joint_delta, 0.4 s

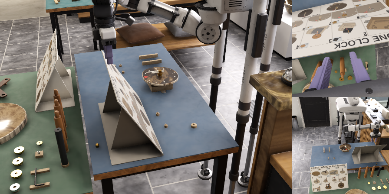R joints 26 110 -73 93 -69 105 -111, 691 199 331, 0 -1 -100, -6 100 -1, 37. Torso joints 679. Base. Camera 769 1279 834, -16 -83 -53, -98 21 -3

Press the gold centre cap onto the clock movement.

R501500501501500500500500 B512539519
